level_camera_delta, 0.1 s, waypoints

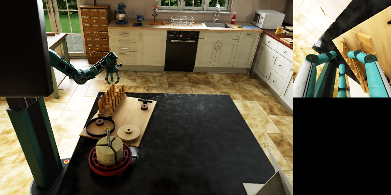R -258 797 1520, -1 100 0, 27 0 -96, 37, tips 0 -27 152, 23 13 153, -24 14 152. Base. Camera 952, 1 53 85, 100 -2 0

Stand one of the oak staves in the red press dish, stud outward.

R501517501500500500492t500504500i495497500m503498500 B500500500
